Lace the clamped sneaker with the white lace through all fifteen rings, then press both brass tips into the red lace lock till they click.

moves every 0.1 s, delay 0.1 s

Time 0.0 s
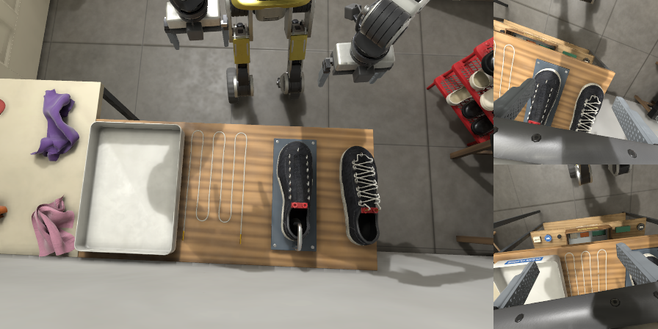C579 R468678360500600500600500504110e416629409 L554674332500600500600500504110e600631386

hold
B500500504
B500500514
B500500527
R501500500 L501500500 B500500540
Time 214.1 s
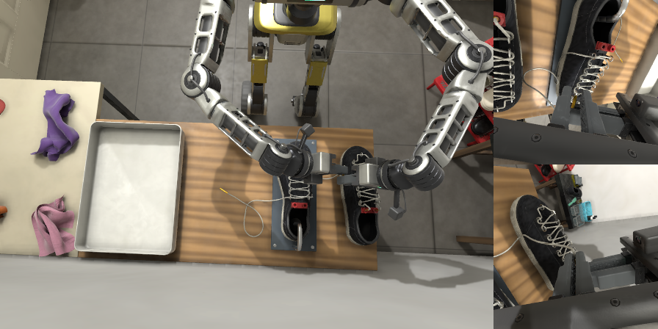C579 R559705283586550494550413496003e466693340 L557706277450587504414450506020e621665336

R499500500503502498500 L512477499497502500500
R494500498514509490500 L507482500489510499500
R489500495524516483500e481519509 L500494500480518499500
R487500494529519480500 L495500500475524499500
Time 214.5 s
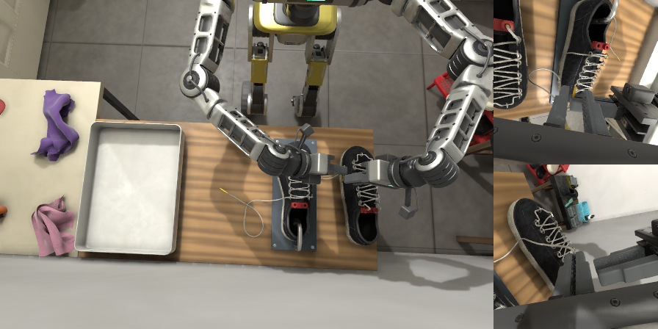C579 R557705283591542492539411479003e461697342 L560699276450587499415452520020e625663338

R487500494530519479500 L495502501473526499500
R487500494529519479500 L494503501472527499500
R486501493529520479500 L493505501471527499500
R485501492530520479500 L491505501471527500500
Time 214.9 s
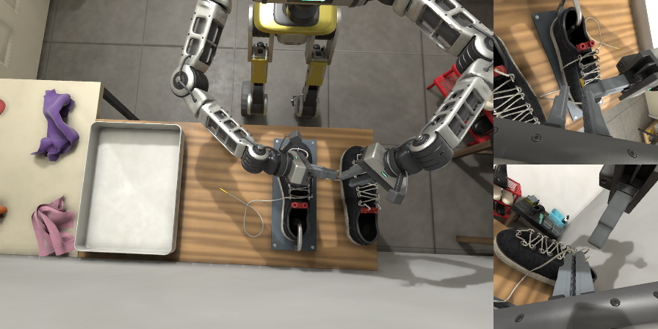C579 R551705280596517477498424435003e453708349 L557700277447583483433472569020e633667341

R485502492529519479500 L492505501472526499500
R485502492529519480500 L492505500472525496500
R485503491529519480500 L492505501471524494500e510508506
R486504490528518480500 L492505501470522491500e509505506
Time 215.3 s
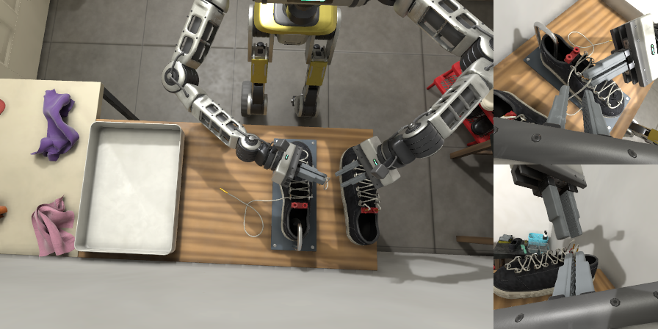C579 R544706277588502453456466417003e445710355 L554702277440574470466510593020e638672344

R488506488524516483500 L492505501469521488500e507504505
R490510483514510490500 L492505500469520487500e505502504
R492512481 L492505501469520488500
R496509488 L492505501469520488500
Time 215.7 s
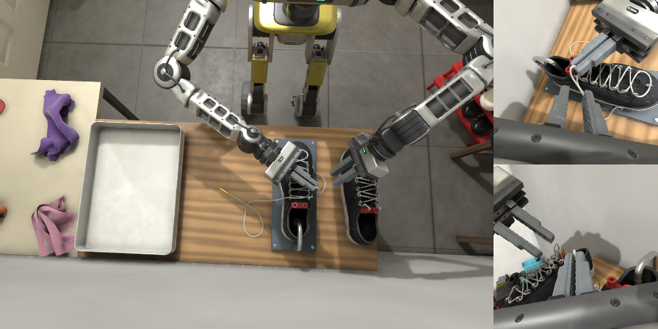C579 R539710270578500437437500422003e445710355 L550704277440566455501557582020e641673346

L492505501469519488500
L492505501469519487500
L493505501473517488500
L496503500484510494500
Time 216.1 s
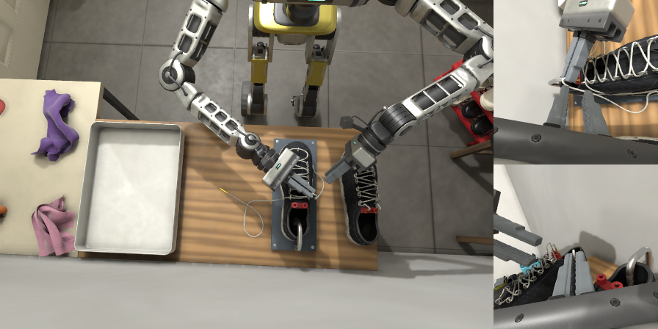C579 R538711269578500437437500422003e445711355 L546706278436553445533584542020e643677347

L499501500
L500500500500501500500
hold
hold
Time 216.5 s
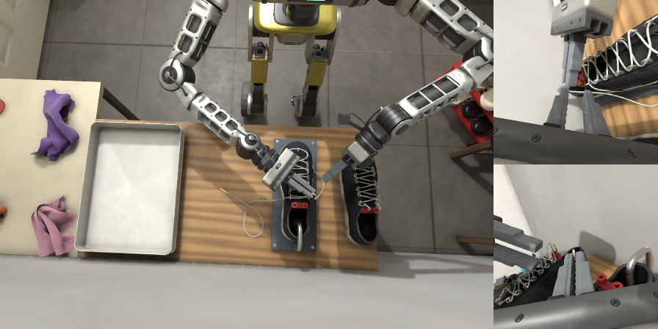C579 R538711269578500437437500422003e445711355 L546707278434550444538587532020e643677348

hold
hold
hold
hold
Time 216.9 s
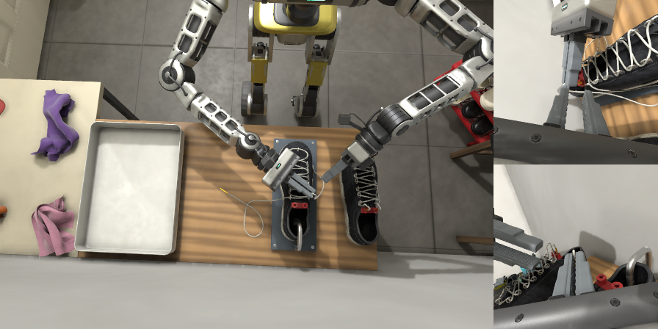C579 R538711269578500437437500422003e445711355 L546707278434550444538587532020e643677348

R497501492
R494502484
R493504483
R494505486
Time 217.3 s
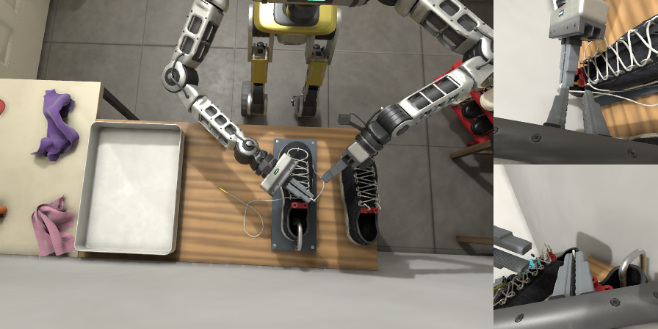C579 R536712263578500437437500422003e449714354 L546707278434550444538586533020e643677348

R496503492
hold
R500500500501500500500
hold
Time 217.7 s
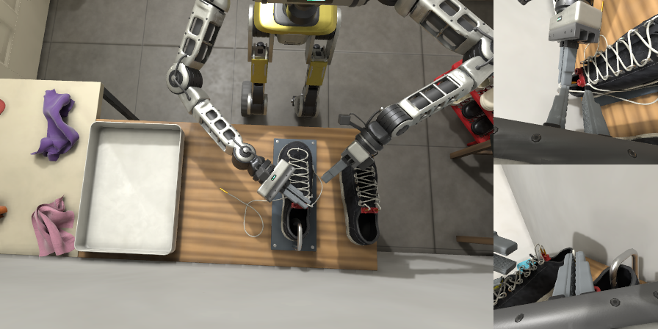C579 R535713261578500437437500422003e450714354 L546707278434550444538587533020e643677348

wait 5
R500501500
R501503500
R501505500
R500506500
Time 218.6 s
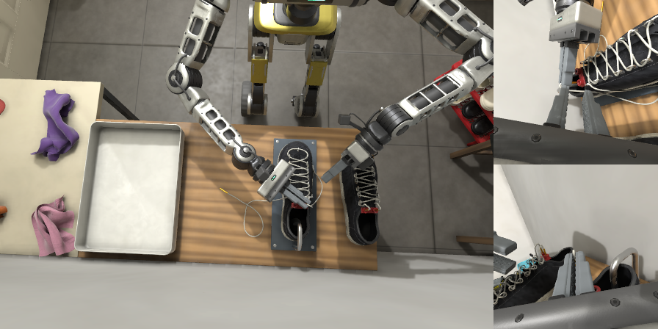C579 R535713261578500437437500422003e450715354 L546707278434550444538586533020e643677348

R500506500
R500506500
R500505500
R500503500
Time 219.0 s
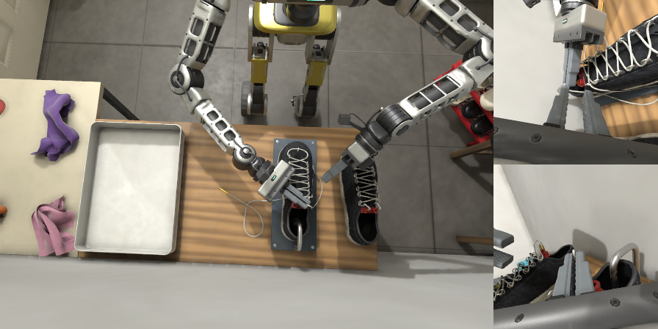C579 R535716261578500437437500422003e451717355 L546707278434550444538586533020e643677348

R500502500
hold
hold
R500500500500500500510
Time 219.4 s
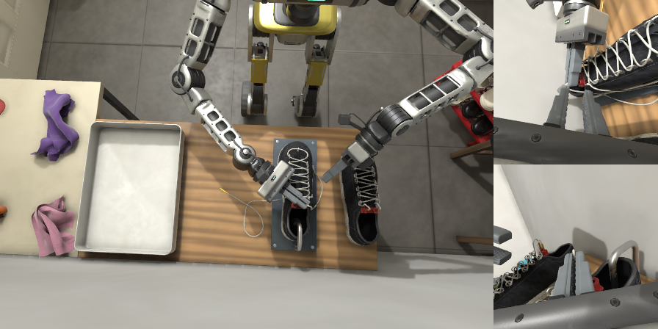C579 R535717261578500437437500422003e452718355 L546707278434550444538587533020e643677348

R500500500500500500509
hold
hold
hold
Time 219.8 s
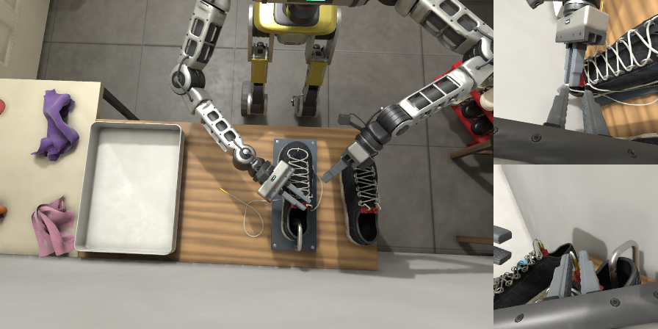C579 R535717261578500437437500422012e452718355 L546707278434550444538586533020e643677348

R496500504
R491499507500500500508
R491497506
R494494504
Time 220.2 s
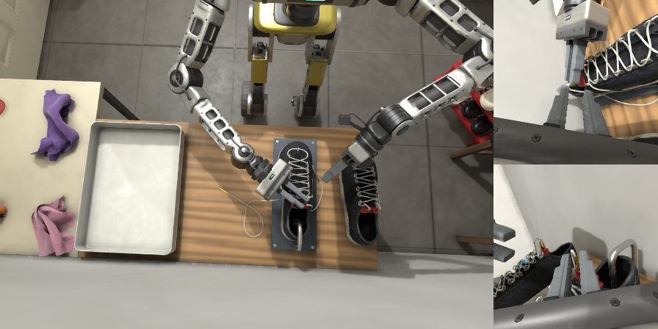C579 R533716263578500437437500422020e448717357 L546707278434550444538586533020e643677348

R499492501 L500500500
R504493497
R507496495
R508499494
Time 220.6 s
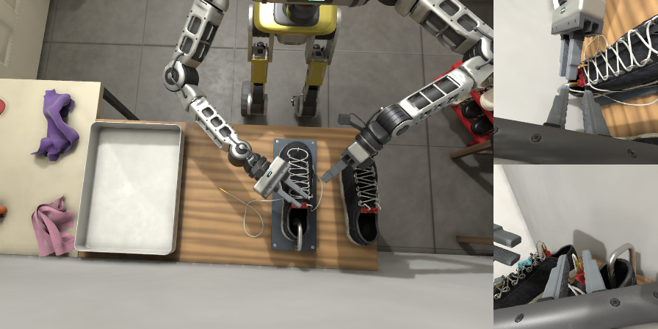C579 R533713263578500437437500422020e448715355 L546707278434550444538587533020e643677348

R507500495
R505500496
hold
hold
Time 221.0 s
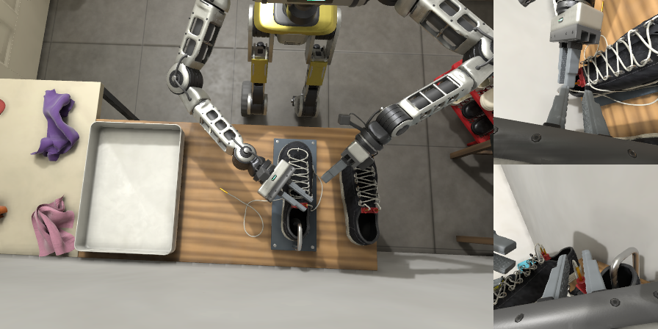C579 R536713261578500437437500422020e451715354 L546707278434550444538586533020e643677348

hold
R500500500500500500480
hold
hold
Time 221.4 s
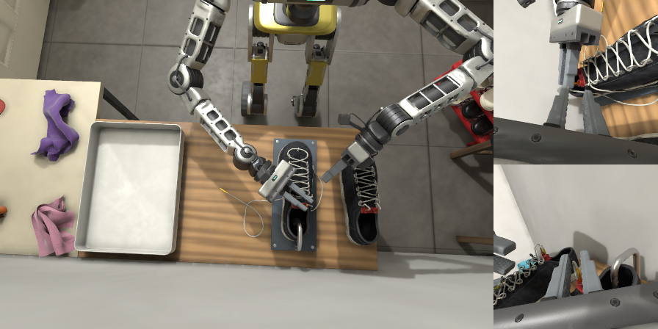C579 R536713261578500437437500422000e451715354 L546707278434550444538586533020e643677348

hold
R499500500
R498501501
R498502501
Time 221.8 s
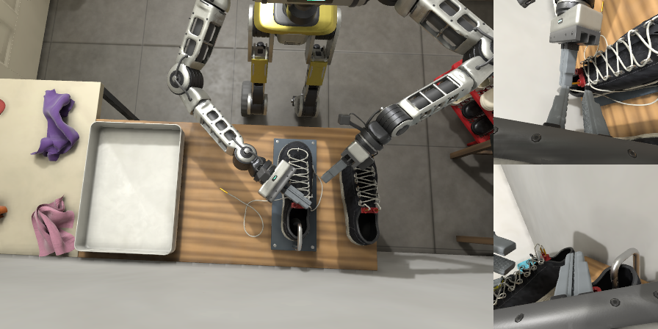C579 R535713261578500437437500422000e451715354 L546707278434550444538586533020e643677348

R499503500
R500506500
R500508500
R500510500
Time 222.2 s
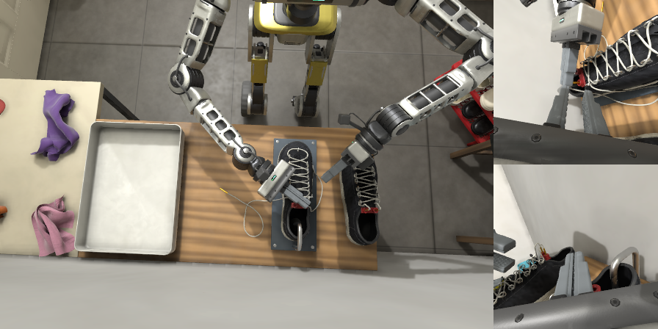C579 R535714261578499437437500422000e451717355 L546707278434550444538587532020e643677348

R500512499
R500514499
R500516500
R500516500
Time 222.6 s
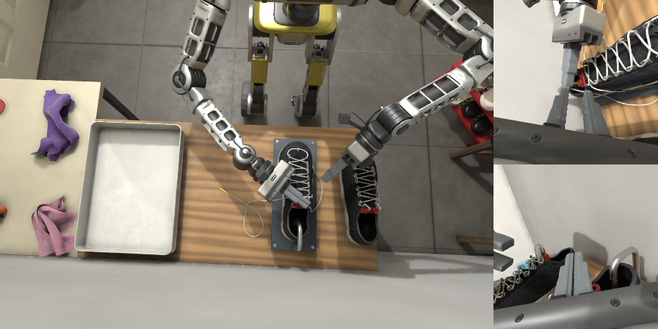C579 R535714261578497437437500422000e453719355 L546707278434550444538587532020e643677348

hold
hold
R500512500
R500508500
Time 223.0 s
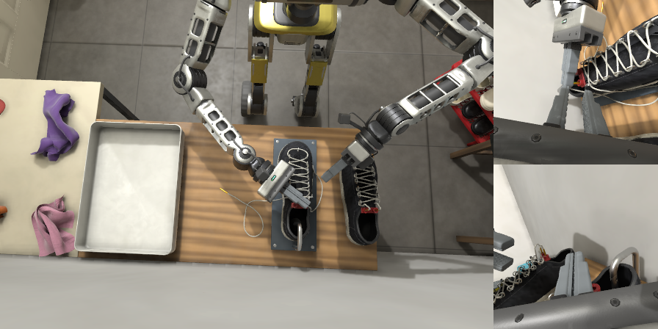C579 R535714261578497437437500422000e453719355 L546707278434550444538587532020e643677348

R500505500
R500502500502500502514
hold
hold
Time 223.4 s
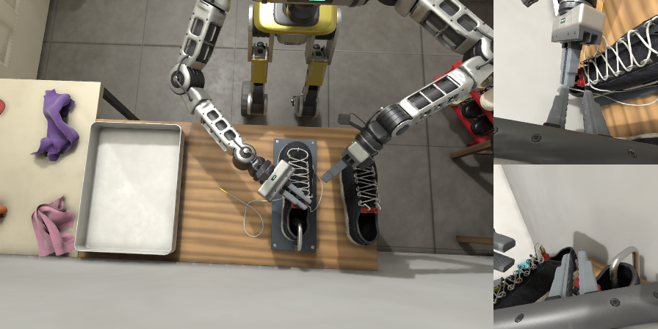C579 R535715261578500437437501422014e451717355 L546707278434550444538586533020e643677348

hold
R499499500
R495499503
R489499508500500501500
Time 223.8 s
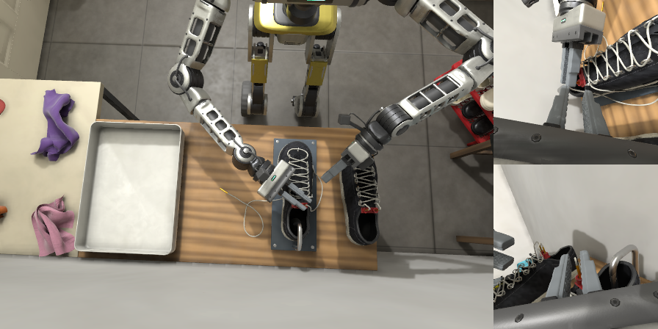C579 R534714262578500437437500422014e450716355 L546707278434550444538587533020e643677348

R477501516501500503500
R466503520504500505500
R466504516509500511500
R471506510513499516500e469433499
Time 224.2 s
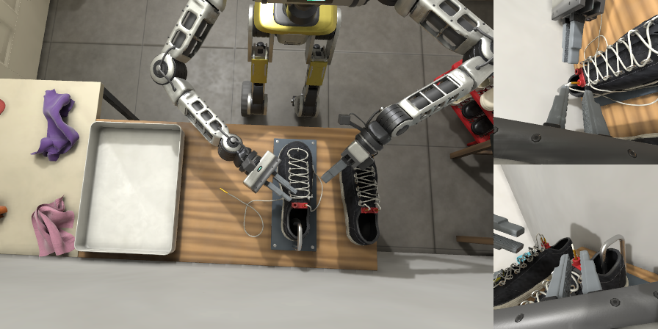C579 R522715269577512438437500422014e435704360 L546707278434550444538586533020e643677348

R470506507514500518500e481435498
R468508507516500520500e488446502
R458510508521500527500e495453502
R446513510527501535500e502454500
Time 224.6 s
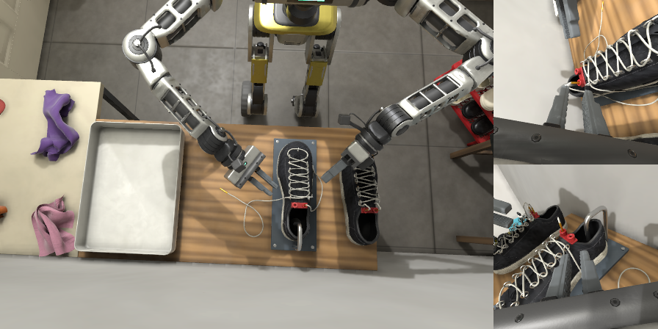C579 R507719273567551446437500422014e429679361 L546707278434550444538587533020e643677348

R440513511530502539500
R441512511531502539500
R445513510531501539500
R452516509530500537500
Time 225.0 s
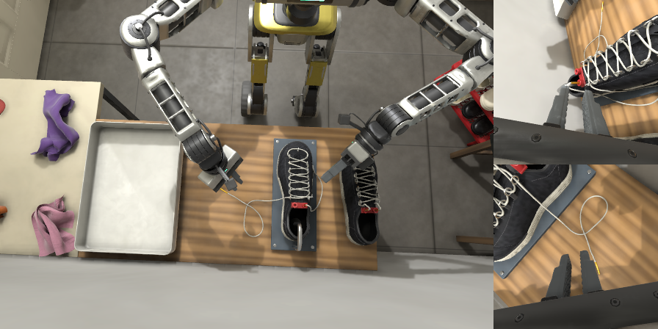C579 R481724279522596481435500424014e439665354 L546707278434550444538586533020e643677348

R469524507520500525500
R485534504509500510500
R493538502
R499534501
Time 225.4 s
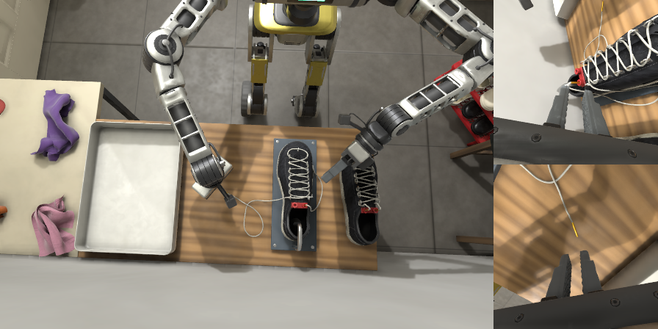C579 R471737281500600500434500425014e447669347 L546707278434550444538586533020e643677348

R502521500
hold
hold
hold
hold
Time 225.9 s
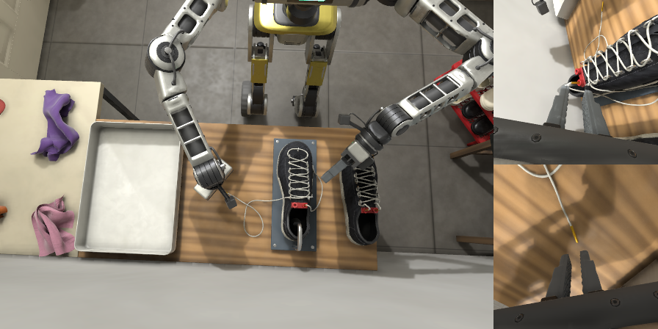C579 R471743281500600500435500424014e447671347 L546707278434550444538587533020e643677348

R508507493500496501500
R516515486500493501500
R518518486500493500500
R514516488500495500500
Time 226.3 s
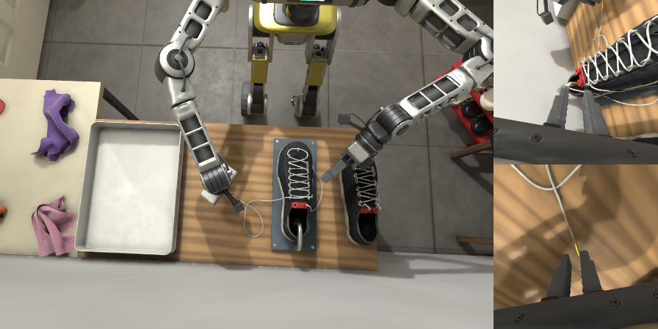C579 R477748276500600500441500419014e455676343 L546707278434550444538586533020e643677348

R508515493500497500500
R503514497
R500508500
R499502500
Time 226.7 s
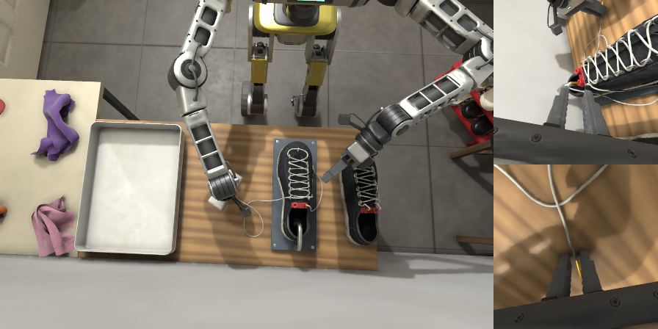C579 R479753274500600500443500418015e459680341 L546707278434550444538586533020e643677348

hold
R499502500500500500486
hold
hold
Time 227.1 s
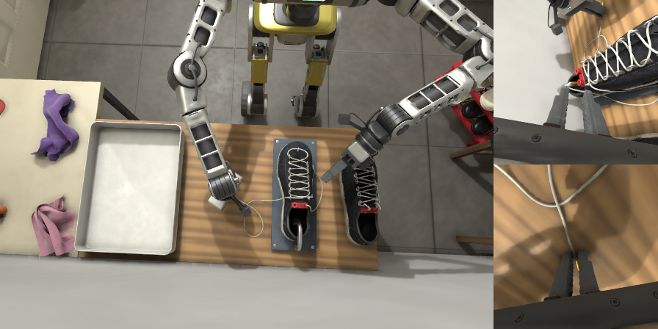C579 R479753274500600500443500418003e459680341 L546707278434550444538587533020e643677348

hold
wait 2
R500485500
R500468500
R504459499499500499500
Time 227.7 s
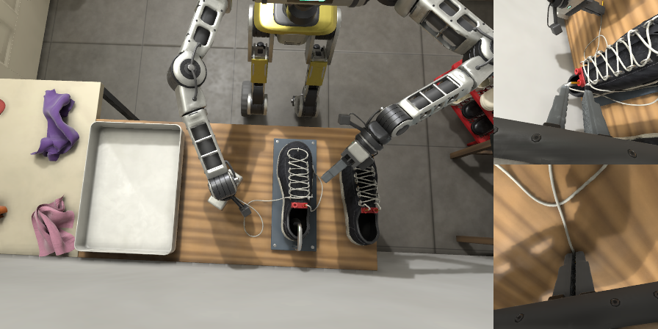C579 R479748274500600500443500418003e458676342 L546707278434550444538586533020e643677348

R509460497497500495500e495477504
R518465493489501485500
R526469491482501474500
R531471491479501469500
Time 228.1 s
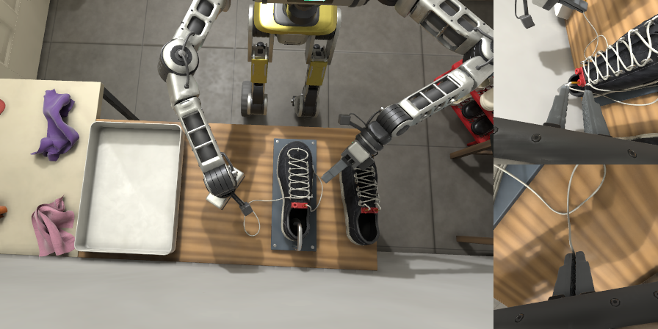C579 R485732272515598488442499418003e448669347 L546707278434550444538587533020e643677348

R534472489478501468500
R534473489478501468500
R533473490478501468500
R533474490478501468500
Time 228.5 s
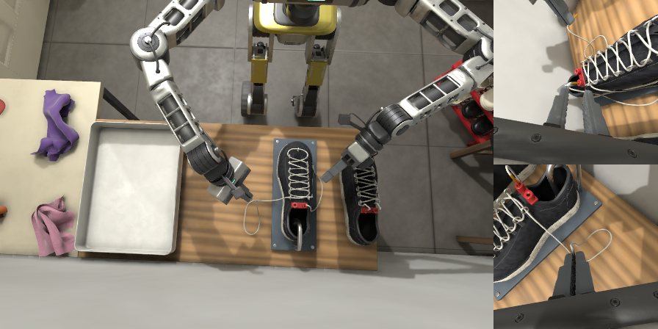C579 R499719267555572458440498420003e435676355 L546707278434550444538587533020e643677348

R533475490478501468500
R531476491478502468500
R529479492479502470500e512564505
R526488495484502478500e520556502
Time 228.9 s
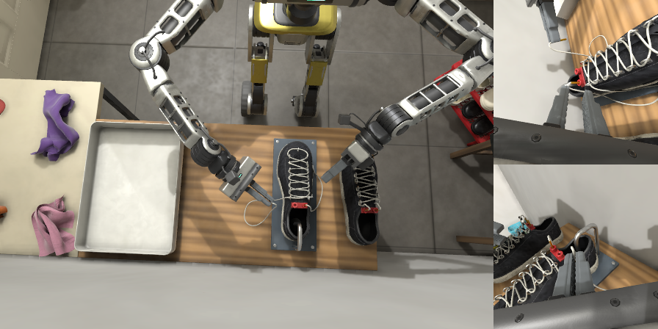C579 R513708263577522440439500421003e435699358 L546707278434550444538586533020e643677348

R524498497491501487500e522541500
R524506500496500494500e519525498
R523511502e514514497
R517513502e511510498
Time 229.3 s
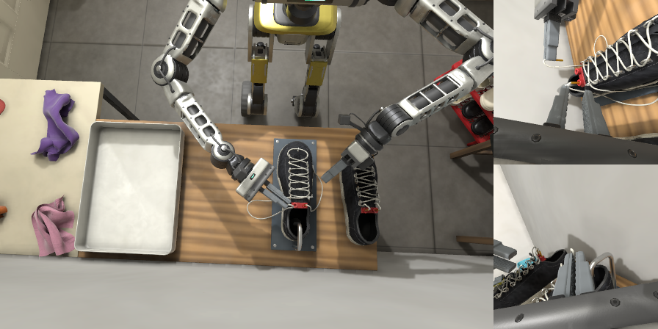C579 R524708262578500437437500422003e443711357 L546707278434550444538586533020e643677348

R512513502500500500500e508509500
R506509501e505506501
Re501502500
hold
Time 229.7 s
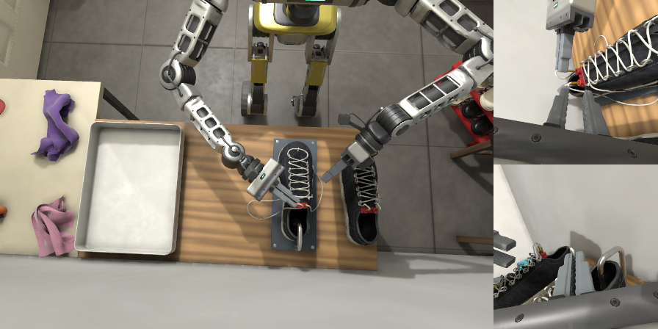C579 R528712262578500437437500422003e445714357 L546707278434550444538586533020e643677348

hold
R500501501
R500503501
R500504500
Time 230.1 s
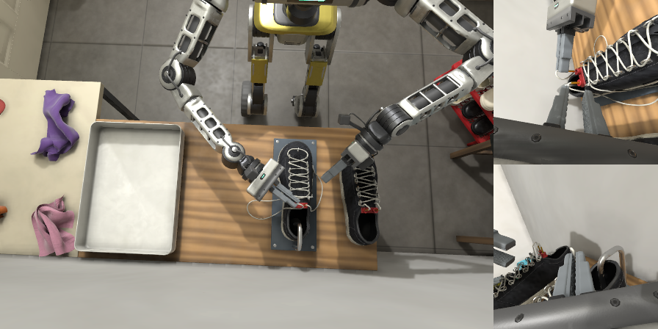C579 R528713262578500437437500422003e445714357 L546707278434550444538587533020e643677348

R500505500
R500506500
R500506500
R500506500
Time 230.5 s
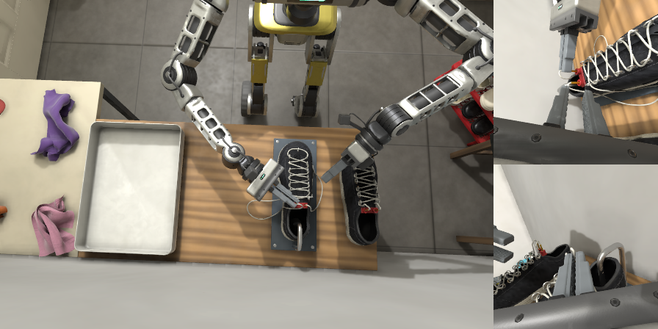C579 R528715262578500437437500422003e446716357 L546707278434550444538587533020e643677348

R500504500
R500502500
hold
hold
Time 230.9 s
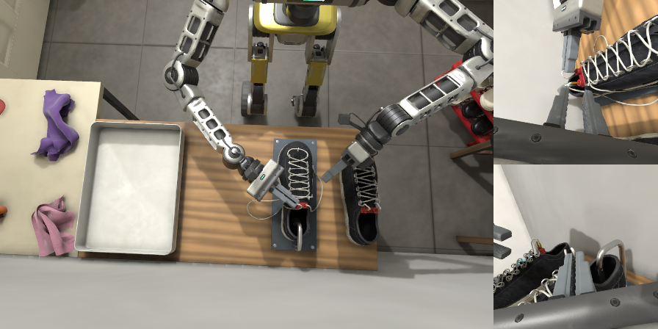C579 R528716262578500437437500422003e447717358 L546707278434550444538587533020e643677348

R500501500500500500510
R499500500500500500509
R496500503
R493499506500500500508
R493498506
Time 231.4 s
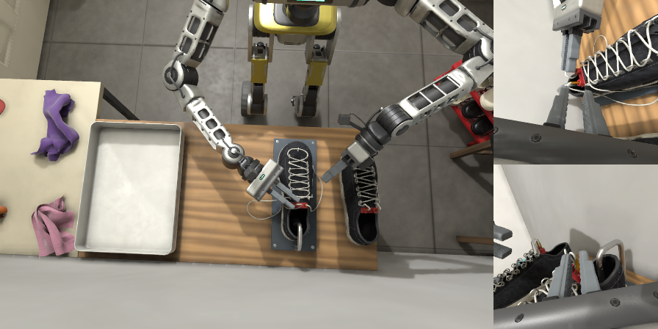C579 R527716263578500437437500422013e445717359 L546707278434550444538586533020e643677348

R495496504
R499495500
R504493497
R507495495
